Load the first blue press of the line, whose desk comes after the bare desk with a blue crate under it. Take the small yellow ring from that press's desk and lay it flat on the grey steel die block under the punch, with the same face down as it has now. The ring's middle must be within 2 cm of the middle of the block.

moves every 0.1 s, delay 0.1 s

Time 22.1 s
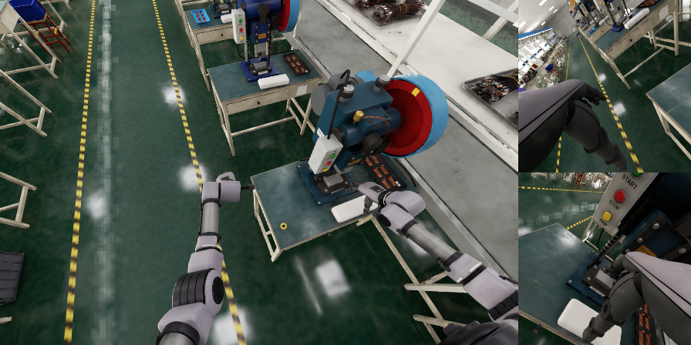C561 R608704328500600500464500593096t515488623i526605624m505606625r484606622l460602603e635623233 L471710345500600500536500407096t515512623i526395624m505394625r484394622l460398603e468636244

hold
R500502500 L500502500
R500508500e500508500 L500508500e500508500
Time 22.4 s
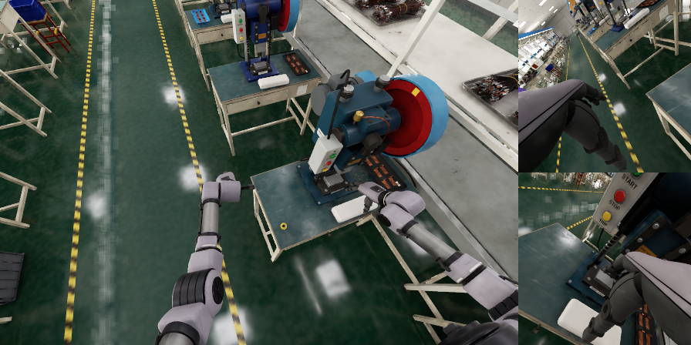C561 R608704328500600500464500593096t515488623i526605624m505606625r484606622l460602603e635623233 L471710345500600500536500407096t515512623i526395624m505394625r484394622l460398603e468636244

R500515500e501515500 L499515500e500517499
R500522500e500522500 L500522499e500522500
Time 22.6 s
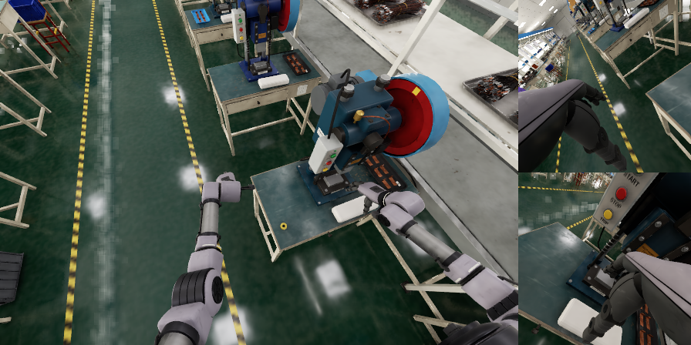C561 R608705328500600500464500593096t515488623i526605624m505606625r484606622l460602603e635624233 L471712345500600500536500407096t515512623i526395624m505394625r484394622l460398603e468635244

R500526500e496527499 L500527500e498519503
R500527500e496527499 L500527501e498519504
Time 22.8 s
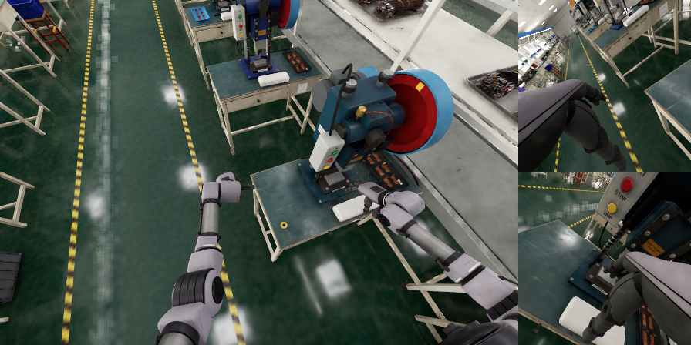C561 R608703327500600500465500594096t515488623i526605624m505606625r484606622l460602603e634621232 L472709346500600500535500406096t515512623i526395624m505394625r484394622l460398603e468632245

R500524500e499523500 L499523500e499521501
R500520500e500521500 L500520500e501522499
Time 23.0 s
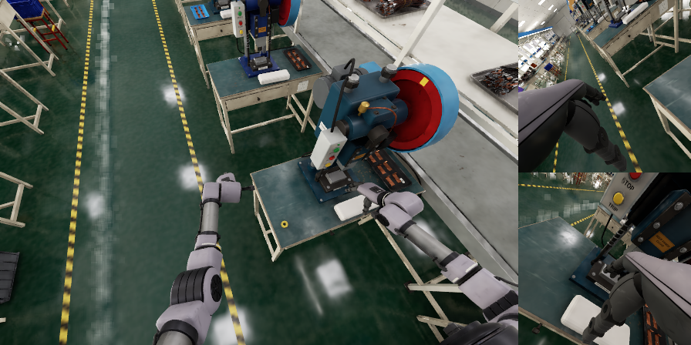C561 R611704329500600500464500593096t515488623i526605624m505606625r484606622l460602603e637624234 L474711346500600500536500407096t515512623i526395624m505394625r484394622l460398603e471633246

R500521500e500521500 L501522500e500521500
R500523500e500523500 L500523500e500521501
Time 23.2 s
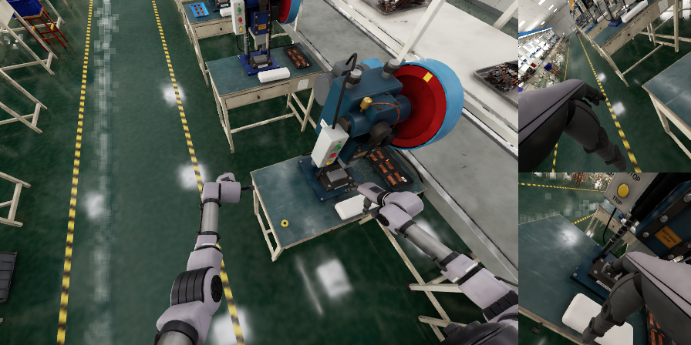C561 R601702325500600500465500594096t515488623i526605624m505606625r484606622l460602603e627621229 L465709343500600500535500406096t515512623i526395624m505394625r484394622l460398603e461630243

R500522500e500522500 L500521500e500522500
R500521500e500521500 L500520500e500522500
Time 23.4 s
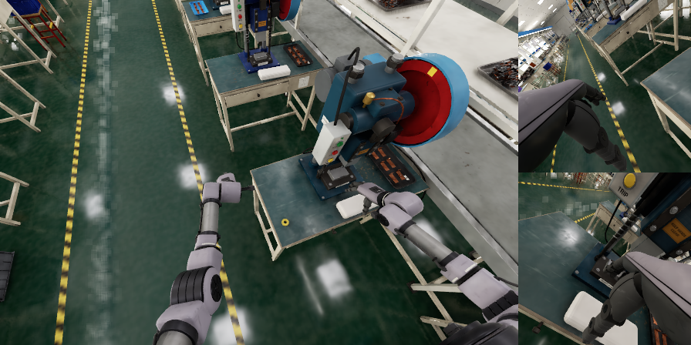C561 R604703327500600500464500593096t515488623i526605624m505606625r484606622l460602603e630621232 L468709344500600500536500407096t515512623i526395624m505394625r484394622l460398603e464631244

R500520500e501520500 L500520500e501522499
R500517500e504517501 L500517500e502524498
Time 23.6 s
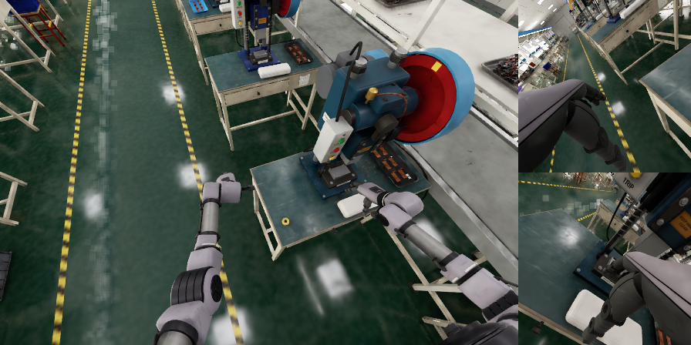C561 R605705324500600500465500594096t515488623i526605624m505606625r484606622l460602603e630623229 L469712343500600500535500406096t515512623i526395624m505394625r484394622l460398603e464633243

R500510500e506510501 L500511500e503521496
hold
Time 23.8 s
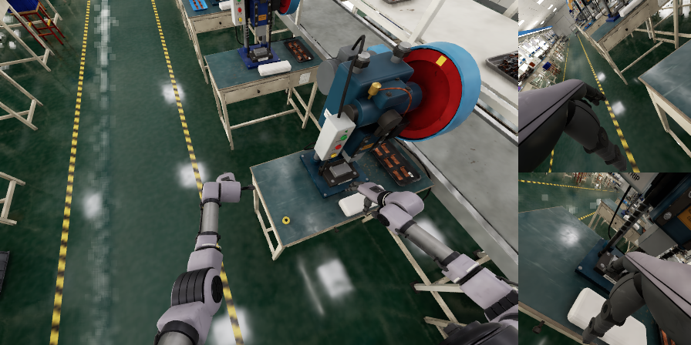C560 R602697328500600500465500594096t515488623i526605624m505606625r484606622l460602603e629616233 L466703346500600500535500406096t515512623i526395624m505394625r484394622l460398603e463628245

hold
hold
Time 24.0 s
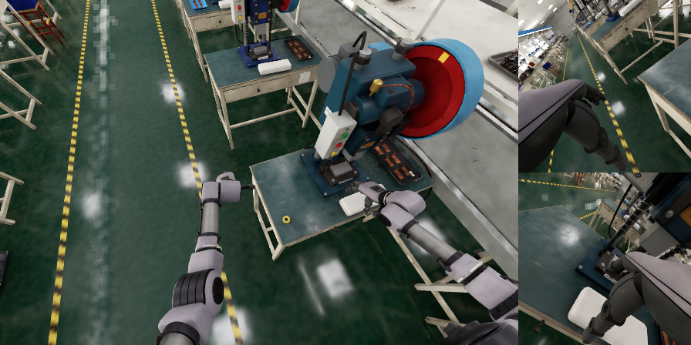C561 R605702330500600500464500593096t515488623i526605624m505606625r484606622l460602603e633622236 L469709347500600500536500407096t515512623i526395624m505394625r484394622l460398603e466635246

hold
hold
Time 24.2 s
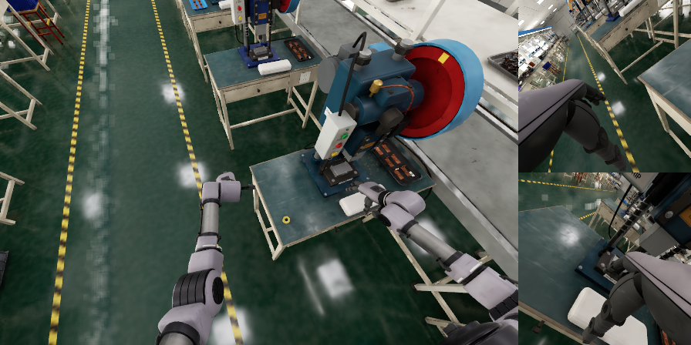C561 R605703330500600500464500593096t515488623i526605624m505606625r484606622l460602603e632622235 L468710347500600500536500407096t515512623i526395624m505394625r484394622l460398603e466635246

hold
Rm500487500r500495501
Rm500461491r502472499l503485506
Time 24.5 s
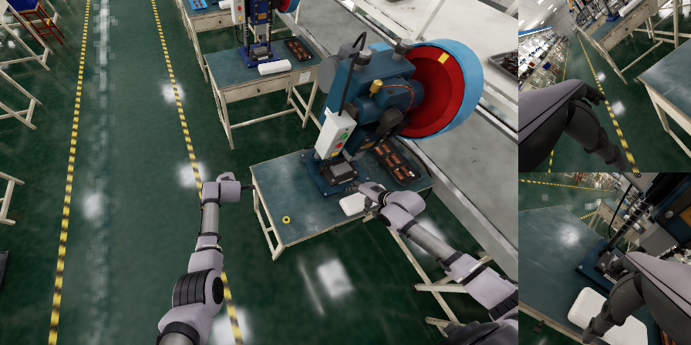C561 R605703330500600500464500593096t515488623i526605624m505606625r484606622l460602603e632622235 L468710347500600500536500407096t515512623i526395624m505394625r484394622l460398603e466635246

Rm500444468r505441477l510455501
Ri500499500m500455454r504443451l512438476
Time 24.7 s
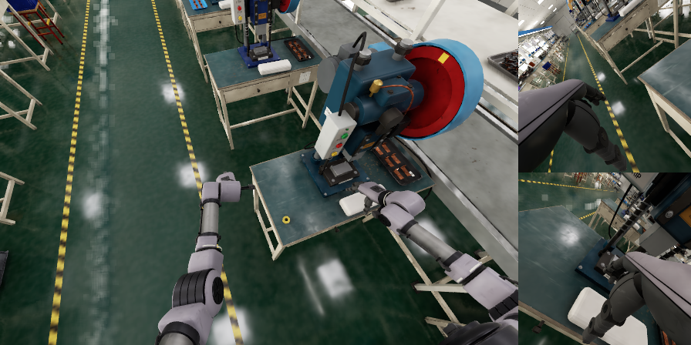C561 R605703330500600500464500593088t515488623i526605624m505577621r486586622l462592608e632622235 L468710347500600500536500407096t515512623i526395624m505394625r484394622l460398603e466635246

Rm500479461r502469452l508456453
Rr500493470l503483461
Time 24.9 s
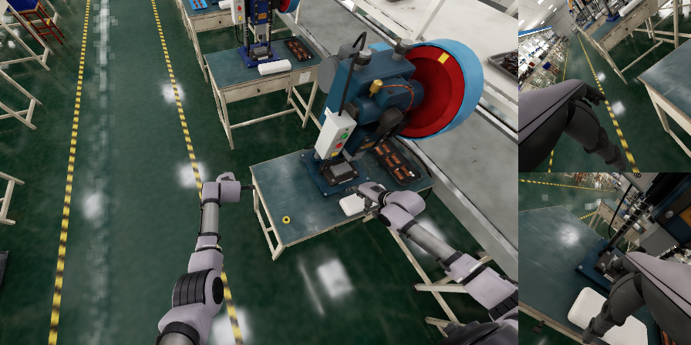C561 R605703330500600500464500593072t515488623i526604625m505546586r489541586l472543592e632622235 L468710347500600500536500407096t515512623i526395624m505394625r484394622l460398603e466635246

Ri500501500m500499494r500499489l500499482
Rr500500495l500499495
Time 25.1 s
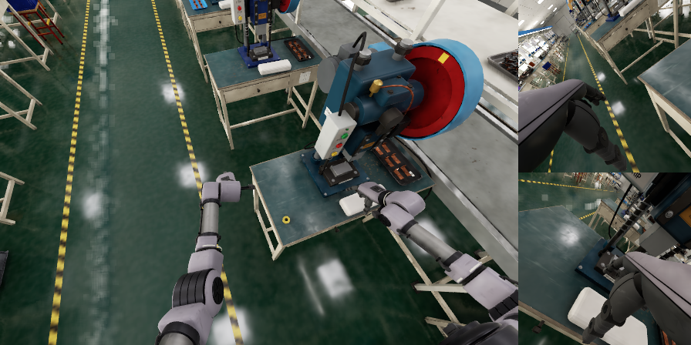C561 R605703330500600500464500593071t515488623i526605624m505544575r489540568l473537564e632622235 L468710347500600500536500407096t515512623i526395624m505394625r484394622l460398603e466635246

R495502499t500503501i499493501m500500499l500501496
R484506495t500506501i499489501
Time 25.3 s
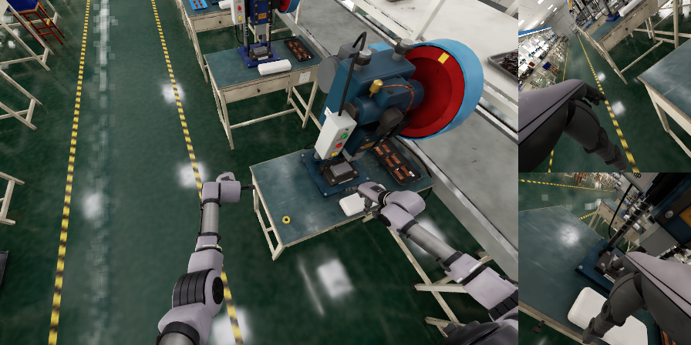C561 R605703330500600500464500593071t515488623i526605625m505544575r489540567l473536562e632622235 L468710347500600500536500407096t515512623i526395624m505394625r484394622l460398603e466635246

R473509492500501501500t500509501i499488500l500501498
R468510490499502503500t500510501i499490498
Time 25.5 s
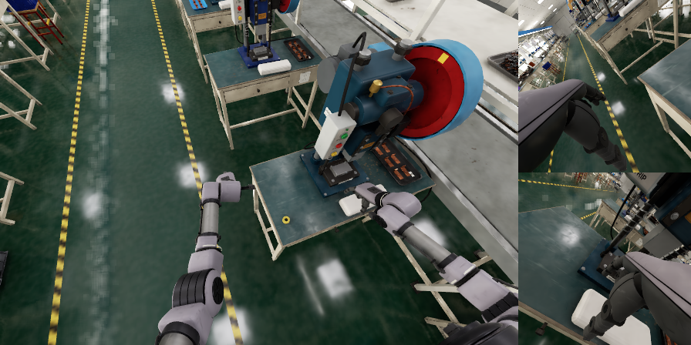C561 R601704329500600500464500593062t515492624i525596626m505544574r489540566l473538560e630625234 L469710347500600500536500407096t515512623i526395624m505394625r484394622l460398603e466635246

R467510490499503504500t500510499i499490493
R468509491499504504500t500510494i499490489
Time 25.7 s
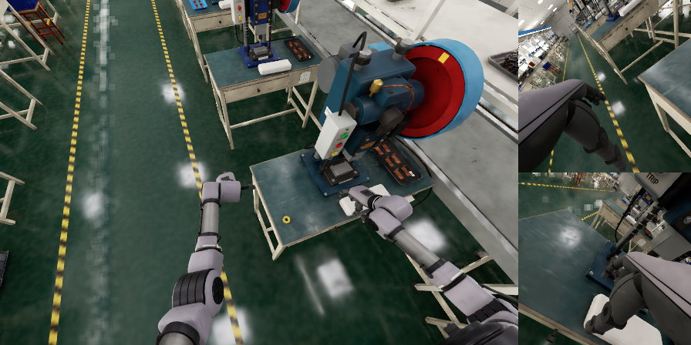C561 R593707327497600499466500594049t515501625i524586623m505544574r489540566l473538560e624633230 L468710347500600500536500407096t515512623i526395624m505394625r484394622l460398603e466635246

R466509491499505505500t500511490i499491487
R466509492498505506500t500510486i500497493
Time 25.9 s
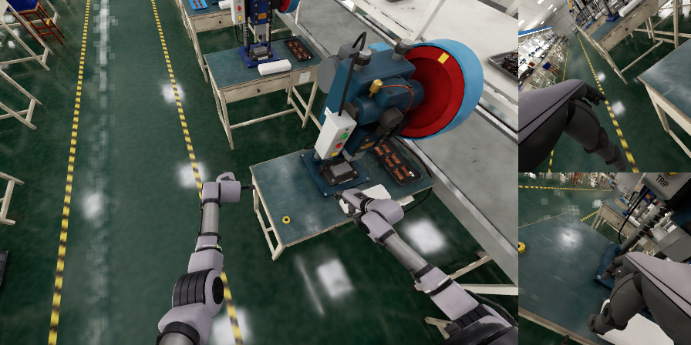C561 R585709325493600499470499595038t515508619i524579614m505544574r489540566l473538560e618638227 L468710347500600500536500407096t515512623i526395624m505394625r484394622l460398603e466635246

R467510492498505507500t500510489i500496496
R467509492498506507500t500504494i500496499
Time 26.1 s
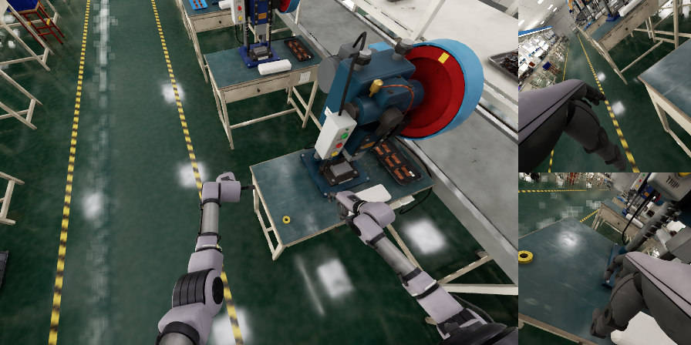C561 R580710323490599497473500596032t515514612i524578611m505544574r489540566l473538560e615641226 L468710347500600500536500407096t515512623i526395624m505394625r484394622l460398603e466635246

R468509492498507508500t500501499i500500499 L500500500
R467510493497508509500t500501499i500499499
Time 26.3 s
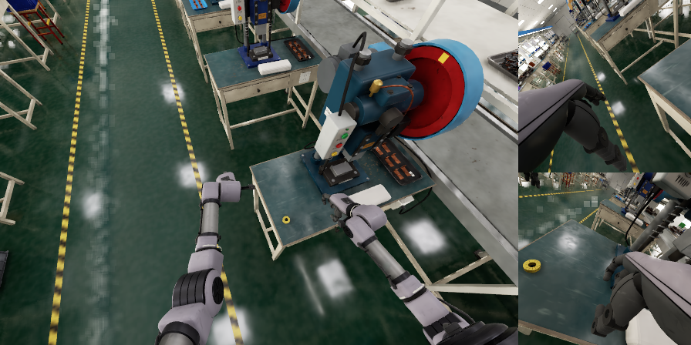C561 R571712321483598497478500598028t515516609i524576610m505544574r489540566l473538560e606647223 L468710347500600500536500407096t515512623i526395624m505394625r484394622l460398603e466635246

R467511494497508509500
R467510494498508509500i500498500
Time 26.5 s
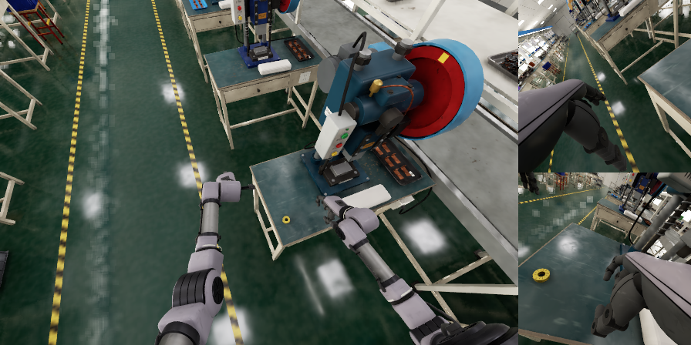C561 R566714320478597496483501598028t515517609i524576610m505544574r489540566l473538560e603648222 L468710347500600500536500407096t515512623i526395624m505394625r484394622l460398603e466635246

R468511494498508509500t500501500
R469512494497508509500
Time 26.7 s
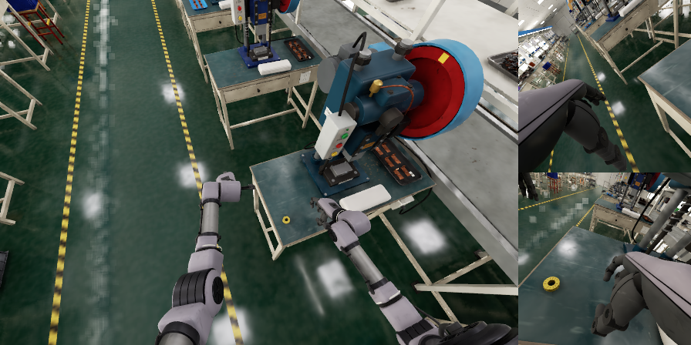C561 R559716319471596496488501599026t515518608i523575610m505544574r489540566l473538560e596651220 L468710347500600500536500407096t515512623i526395624m505394625r484394622l460398603e466635246

R468512496497508509500
R469514496498507509500
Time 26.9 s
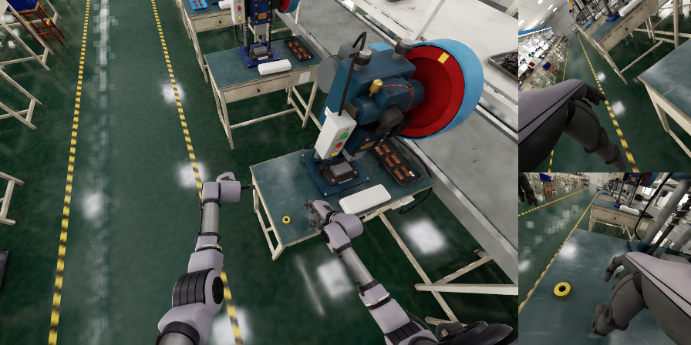C561 R552719318465594495494503600026t516518608i523574610m505544574r489540566l473538560e589654219 L468710347500600500536500407096t515512623i526395624m505394625r484394622l460398603e466635246

R469516496498507509500
R470517496498507508500
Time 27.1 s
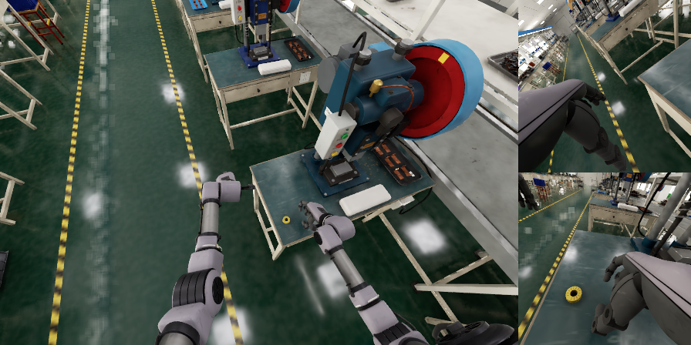C561 R544722317457590496500504600026t516518608i523574610m505544574r489540566l473538560e580656217 L468710347500600500536500407096t515512623i526395624m505394625r484394622l460398603e466635246

R473516497498506507500
R478514498499504505500
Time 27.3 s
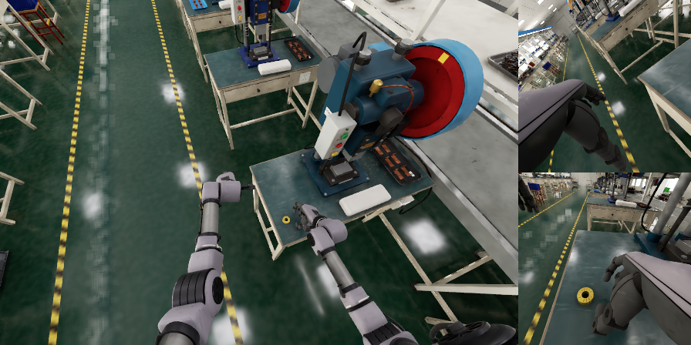C561 R539725316454589497504506600026t516518608i523574610m505544574r489540566l473538560e577657217 L468710347500600500536500407096t515512623i526395624m505394625r484394622l460398603e466635246

R485511499499503503500
R492507499
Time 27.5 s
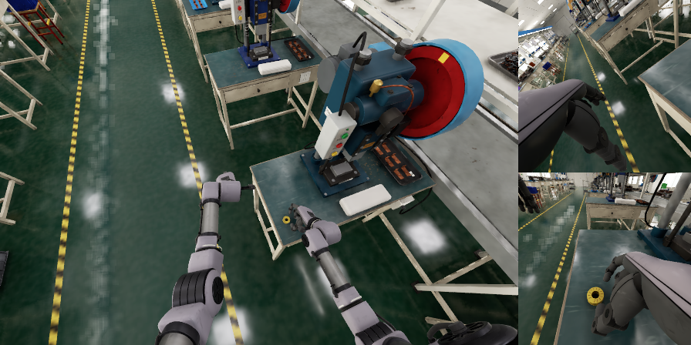C561 R535728316451587497506507600026t516518608i523574610m505544574r489540566l473538560e573657217 L468710347500600500536500407096t515512623i526395624m505394625r484394622l460398603e466635246

R495504500
hold
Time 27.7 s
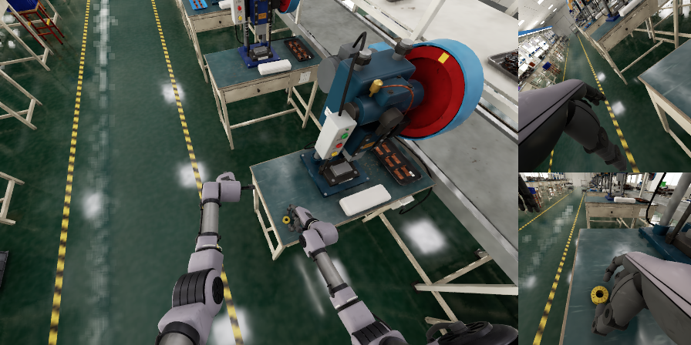C561 R533729316450587497507507600026t516518608i523574610m505544574r489540566l473538560e570658218 L468710347500600500536500407096t515512623i526395624m505394625r484394622l460398603e466635246

hold
hold
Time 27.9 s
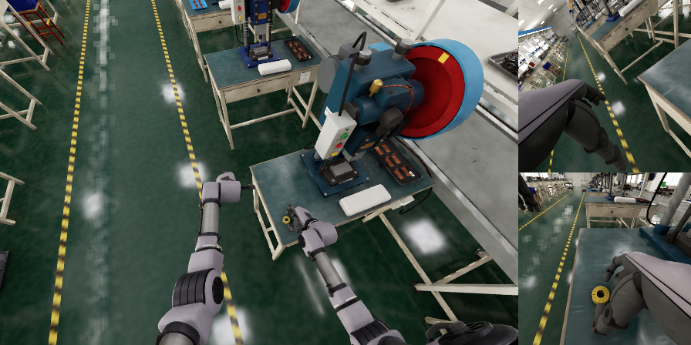C561 R533729316450587497507507600026t516518608i523574610m505544574r489540566l473538560e570658218 L468710347500600500536500407096t515512623i526395624m505394625r484394622l460398603e466635246

hold
R499502500
R498503502
R497504503
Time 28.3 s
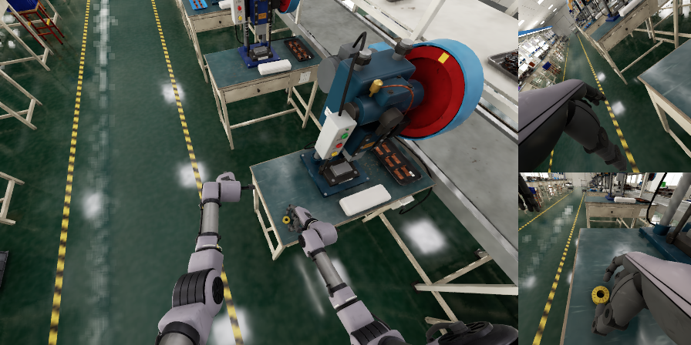C561 R532730316450587497507507600026t516518608i523574610m505544574r489540566l473538560e569658218 L469710347500600500536500407096t515512623i526395624m505394625r484394622l460398603e466635246

R497504503
R497505502
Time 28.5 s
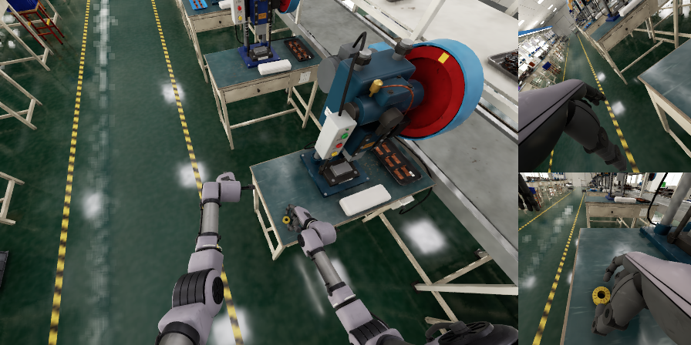C561 R532730316450587497507507600026t516518608i523574610m505544574r489540566l473538560e569658219 L468710347500600500536500407096t515512623i526395624m505394625r484394622l460398603e466635246

R497505501
R499505501
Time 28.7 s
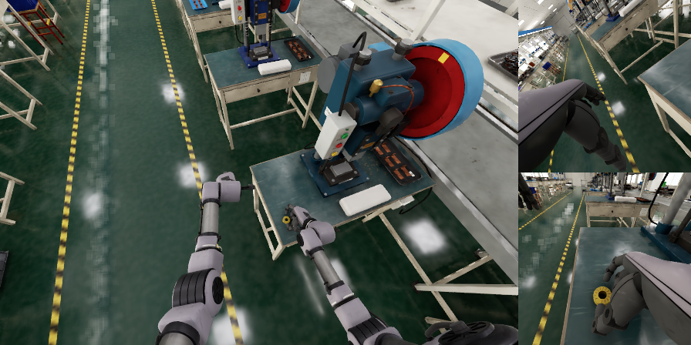C561 R531731317450587497507507600026t516518608i523574610m505544574r489540566l473538560e568658220 L468710347500600500536500407096t515512623i526395624m505394625r484394622l460398603e466635246

R500505500
R501505500
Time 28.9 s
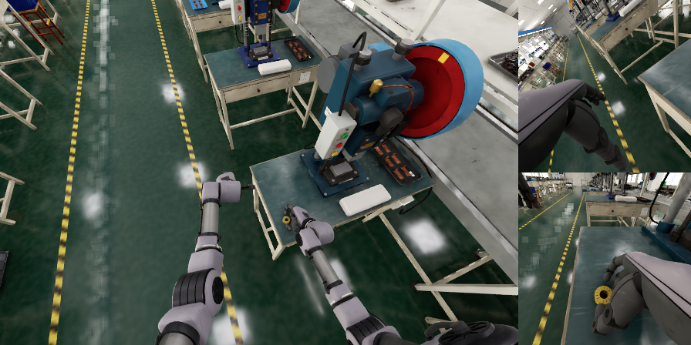C561 R531732317450587497507507600026t516518608i523574610m505544574r489540566l473538560e568658220 L468710347500600500536500407096t515512623i526395624m505394625r484394622l460398603e466635246

R500506500
R500506500
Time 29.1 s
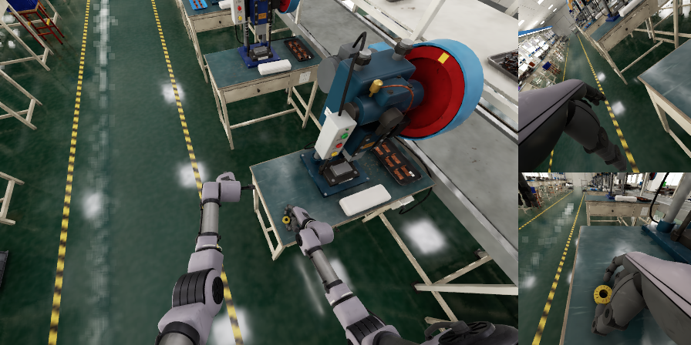C561 R531733317450587497507507600026t516518608i523574610m505544574r489540566l473538560e568658221 L468710347500600500536500407096t515512623i526395624m505394625r484394622l460398603e466635246

R500505500
R500505500
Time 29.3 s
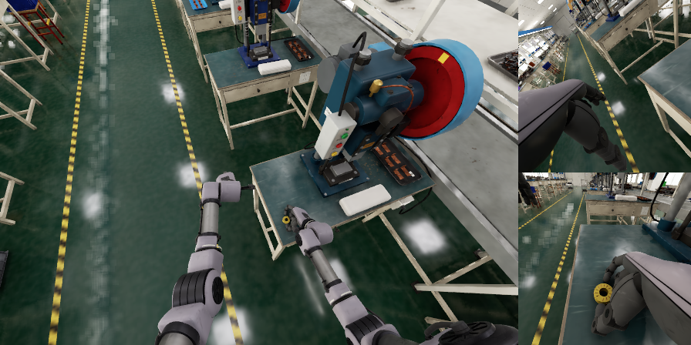C561 R531735317450587497507507600026t516518608i523574610m505544574r489540566l473538560e567658221 L468710347500600500536500407096t515512623i526395624m505394625r484394622l460398603e466635246

R500506499
R500500499
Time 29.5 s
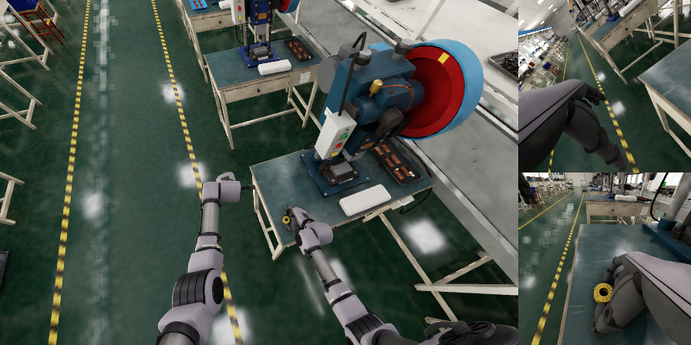C561 R531735317450587498507507600025t516518608i523573609m505544574r489540566l473538560e567658221 L468710347500600500536500407096t515512623i526395624m505394625r484394622l460398603e466635246

Ri500502501
hold
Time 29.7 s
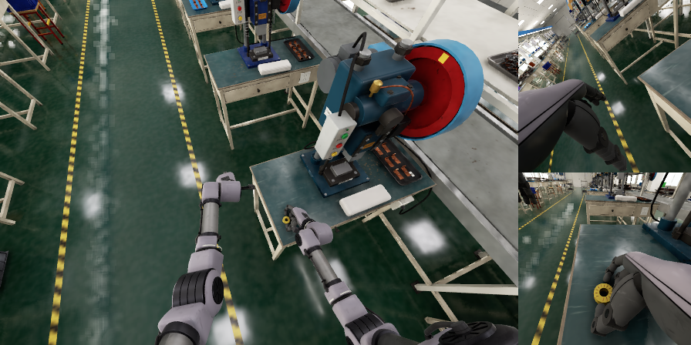C561 R531735317450587497507507600026t516518608i523574609m505544574r489540566l473538560e567658221 L468710347500600500536500407096t515512623i526395624m505394625r484394622l460398603e466635246

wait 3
Rt500504500i500498500
R500500499t500506500i500495500
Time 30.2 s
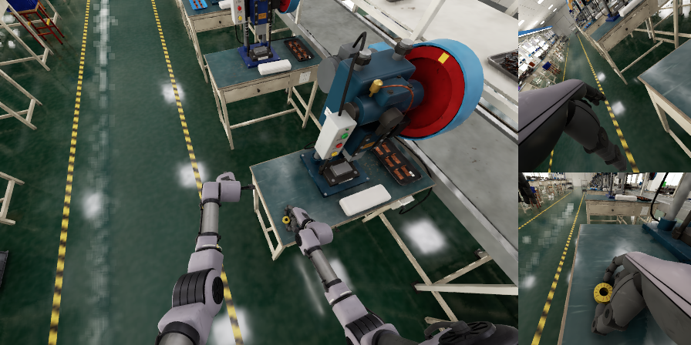C561 R531735317450587497507507600025t516518608i523574609m505544574r489540566l473538560e567658221 L468710347500600500536500407096t515512623i526395624m505394625r484394622l460398603e466635246

hold
Ri500495500
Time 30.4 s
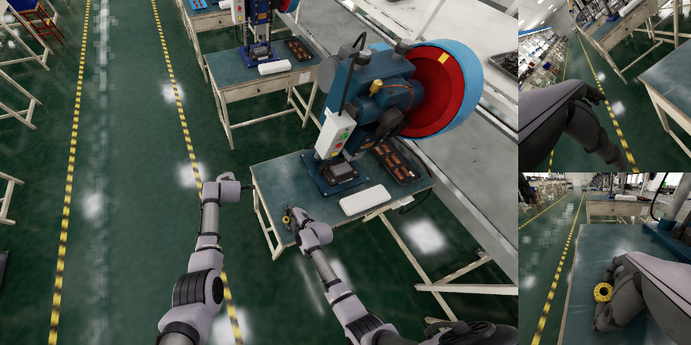C561 R531735317450587497507507600021t516521608i523572609m505544574r489540566l473538560e567658221 L468710347500600500536500407096t515512623i526395624m505394625r484394622l460398603e466635246

Rt500499500i500499500
Rt500503499i500496498m500500498r500500498l500500498
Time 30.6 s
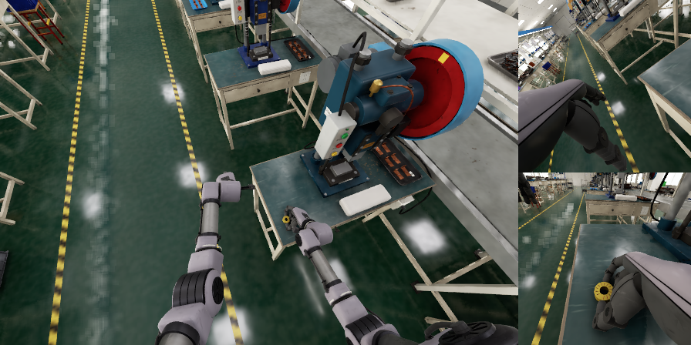C561 R531735317450587497507507600019t516523608i523570610m505544574r489540566l473538560e567658221 L468710347500600500536500407096t515512623i526395624m505394625r484394622l460398603e466635246

Rt501507498i500492497m500500497r500500497
Rt501509498i500492497m500500497r500500497l500500497
Rt501507498m500500497r500500497
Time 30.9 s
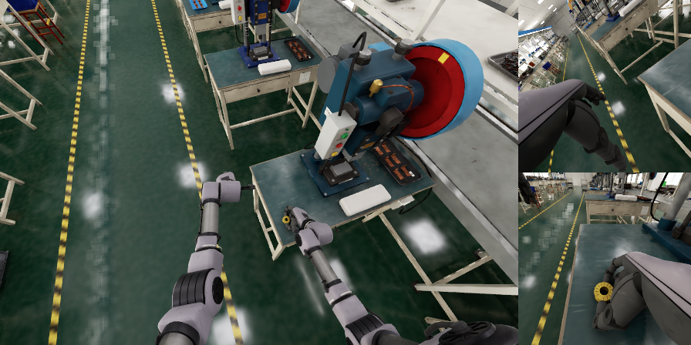C561 R531735317450587497507507600018t516523608i523569609m505544572r489540564l473538558e567658221 L468710347500600500536500407096t515512623i526395624m505394625r484394622l460398603e466635246

Rt501504499i500496499m500500497r500500497l500500498
Rm500500497r500500497l500500498
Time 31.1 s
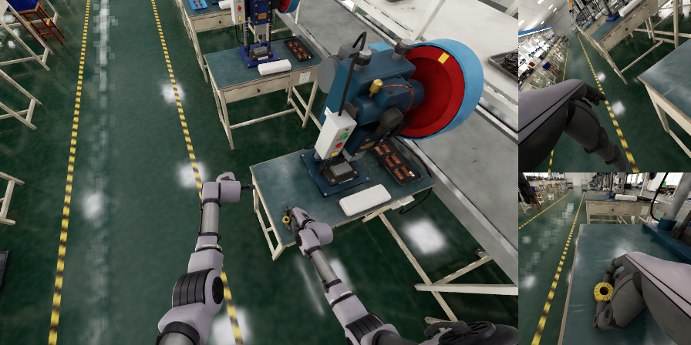C561 R531735317450587497507507600017t516524608i523569609m505544570r489540562l473538556e567658221 L468710347500600500536500407096t515512623i526395624m505394625r484394622l460398603e466635246

Rm500500497r500500497l500500498
Rt500504499m500500497r500501497l500501498
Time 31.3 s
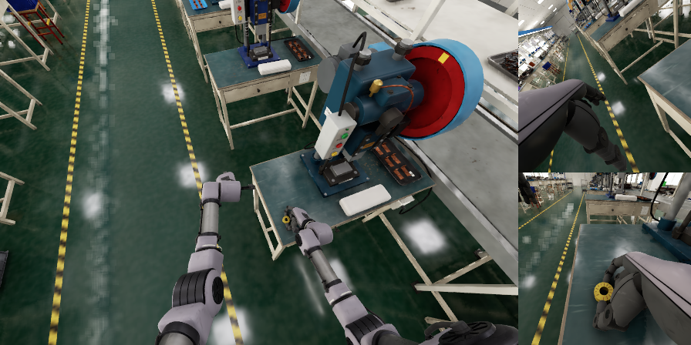C561 R531735317450587497507507600018t516523608i523569609m505544568r489540560l473538555e567658221 L468710347500600500536500407096t515512623i526395624m505394625r484394622l460398603e466635246

R501498501
R503492501500501500500m500500497r500501498l500501498
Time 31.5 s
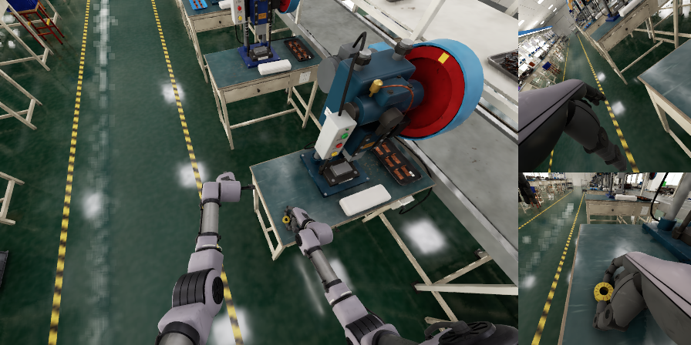C561 R531735317450587497507507600018t515523608i523569609m505544566r488541558l473538554e567658221 L468710347500600500536500407096t515512623i526395624m505394625r484394622l460398603e466635246

R509483503500503501500
R521473508501506501500
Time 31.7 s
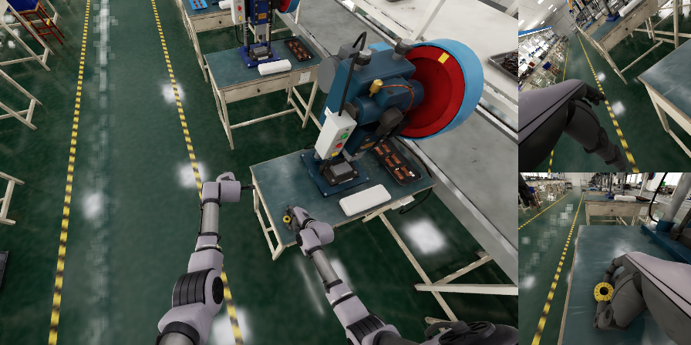C561 R532733317450587498508507599018t515523608i523569609m505544565r488542557l473539553e568658221 L468710347500600500536500407096t515512623i526395624m505394625r484394622l460398603e466635246

R533468513501510501500
R541470518501514501500m500501500r500501500l500501499
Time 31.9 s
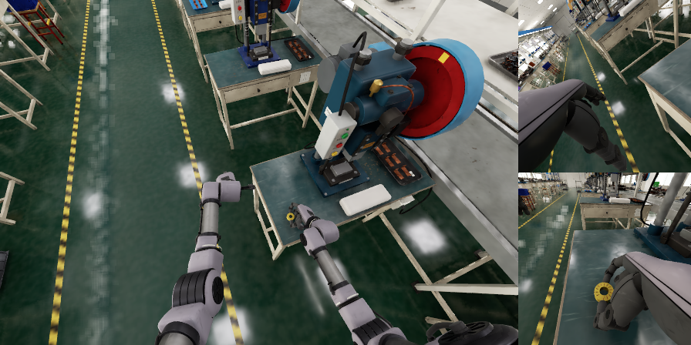C561 R537727319449586501513506599018t515523608i523569609m505544564r488542557l473539552e571658219 L468710347500600500536500407096t515512623i526395624m505394625r484394622l460398603e466635246

R545475520501517502500t501505499i499494498
R547480523501519502500t501507499m500501499r500501499
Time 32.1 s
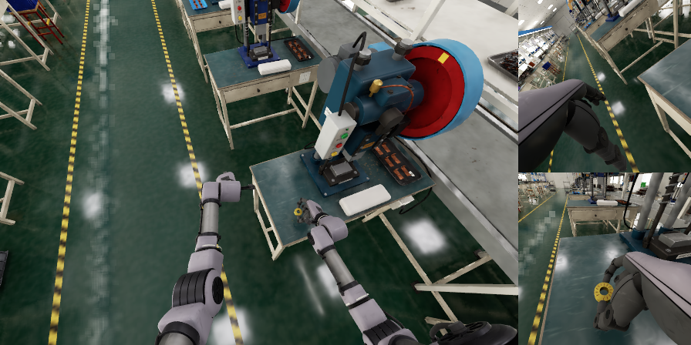C561 R546721324449586507524506597018t515523608i523569609m505545564r488542557l472539552e577657219 L468710347500600500536500407096t515512623i526395624m505394625r484394622l460398603e466635246

R548484524501519502500t501508498i499492497
R548487526501519502500t501509498
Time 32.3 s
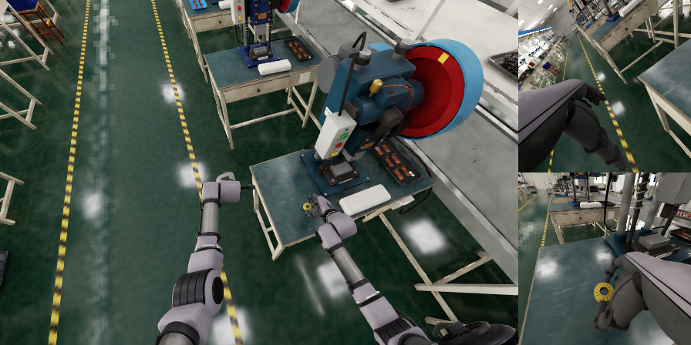C561 R556717328449585514536506593018t515524608i523569609m505545563r488543556l472540551e584655220 L469710347500600500536500407096t515512623i526395624m505394625r484394622l460398603e466635246

R549490527501520502500t502510497i499491496
R549493528501520502500
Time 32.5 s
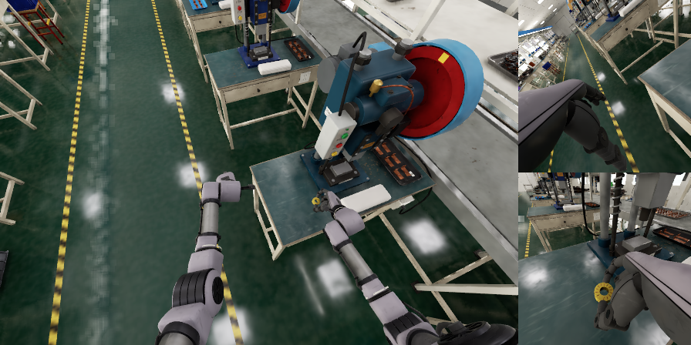C561 R566714334450584521549507587018t515524608i523568609m505545563r488543556l472540551e590654223 L468710347500600500536500407096t515512623i526395624m505394625r484394622l460398603e466635246

R547496529501519502500t502510497i499490496
R547498530501519501500
